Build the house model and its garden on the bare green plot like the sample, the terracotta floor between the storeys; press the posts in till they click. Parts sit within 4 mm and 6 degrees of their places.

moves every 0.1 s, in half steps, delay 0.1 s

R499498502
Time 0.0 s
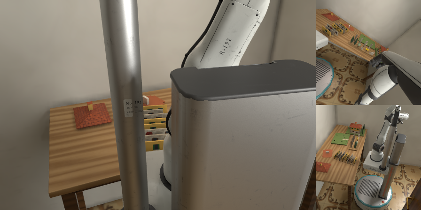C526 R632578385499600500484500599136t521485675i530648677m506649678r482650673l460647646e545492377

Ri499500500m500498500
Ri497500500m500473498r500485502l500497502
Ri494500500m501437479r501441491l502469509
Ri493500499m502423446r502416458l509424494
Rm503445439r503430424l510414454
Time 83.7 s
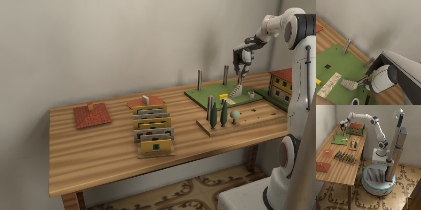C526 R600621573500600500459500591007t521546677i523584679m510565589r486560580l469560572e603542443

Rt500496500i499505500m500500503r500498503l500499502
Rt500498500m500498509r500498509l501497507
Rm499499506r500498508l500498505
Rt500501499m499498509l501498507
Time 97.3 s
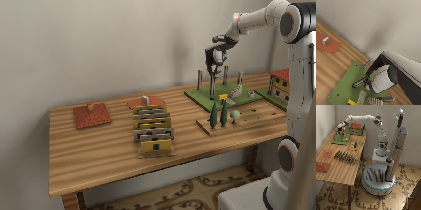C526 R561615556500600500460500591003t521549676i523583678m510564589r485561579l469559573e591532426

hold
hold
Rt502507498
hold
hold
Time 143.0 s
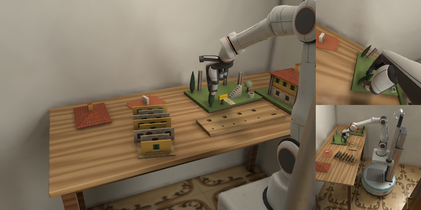C526 R556628535499600504491496600010t521545677i522589678m509564589r486560580l469559572e590527407

Rt500493500m500499509l501497507
Rm500499506r500498509l501499504
Rl501498507
Rt500499500m499498506r500499506l501499506
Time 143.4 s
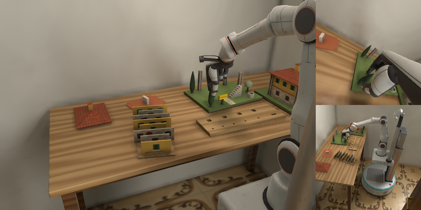C526 R556628535499600504491496600020t521538677i521596678m510562597r486558588l469557578e590527407

hold
Rr500500503
Rm500501503l500500501
hold
R501496498
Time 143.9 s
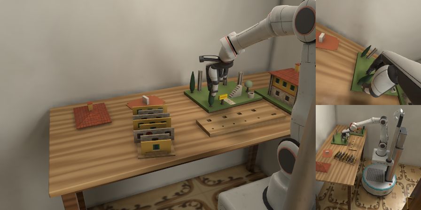C526 R556628535499600504491496600020t521537677i521597678m509560603r486557594l470556584e590527407

R501480498m500501502
R501462498
R501448498m500501501
R500444500
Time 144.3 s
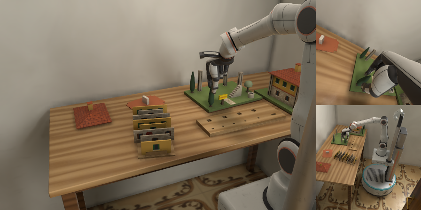C526 R556623535499600504491495600020t521537677i521597678m509561605r486557594l469556584e591526405

R498450499
R498462499
R501482498
hold
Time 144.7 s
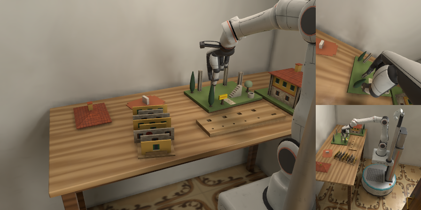C526 R556613535499600505491495600021t521537677i521597678m509561605r486557594l469556584e591526402

R501498498
hold
Ri500500499
Rt500494501i501507501m499500506
Rt500479503i500525503m498507531
Rt500461502i508541502m498538561
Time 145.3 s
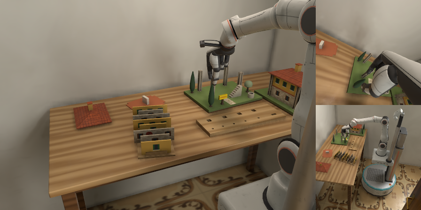C526 R556613535499600504491496600026t521534677i522601679m509561609r486557594l469556584e591526402

Rt500456498i509539498m499571563
Rt500469495i507524496m500571537
Ri506511497m502550510
Rm502524500
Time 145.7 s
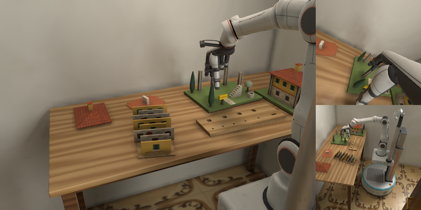C526 R556613535499600504491496600129t521487676i530642679m507633678r486557594l469556584e591526402

hold
hold
hold
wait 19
R497478495t500511502i500495501m500495500
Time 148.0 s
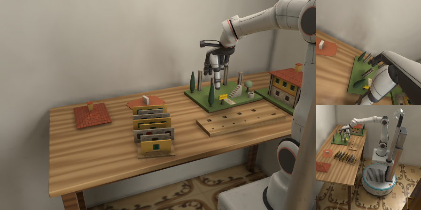C526 R556613535499600504491496600136t521485675i534647678m509649678r486557594l469556584e591526402

R489458488t500517502i500489501m500489500
R465452470t500516501i500490500m500488500
R440462450t500512500m500488500
R426480435501498498500t500511500i500494499m500488500
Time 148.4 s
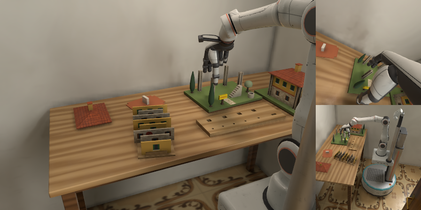C526 R553606532499600504492495600116t521500677i534636679m509639678r486557594l469556584e592526399

R423500430t500514500i500490500m500488500
R423510427t500514500i500489500m500488500
R426512424499498502500t500510500i500490500m500488500
R427514423500498503500t500509500i500490500m500488500
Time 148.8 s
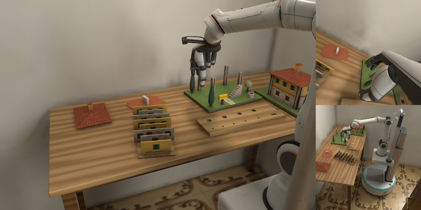C526 R536605517500600506491494599088t521516677i534626678m509624678r486557594l469556584e594525392

R428514421t500508500i500489500m500488500
R432512419500498500500t500508500i500489500m500488500
R434512418t500508500i500488500m500488500
R435514416499498502500t500508500i500488500m500488500
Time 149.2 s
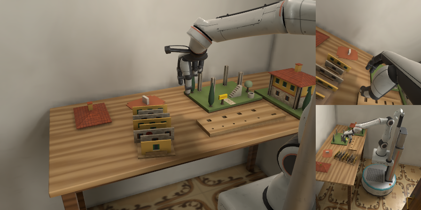C526 R520608500500600508490492599063t521526677i534612678m509609678r486557594l469556584e598526388

R438518416t500509500i500487500m500488500
R439526415499498502500t500510500i500487500m500488500
R448538420t500510500i500486500m500488500
R460554436497498500500t500511500i500486500m500489500
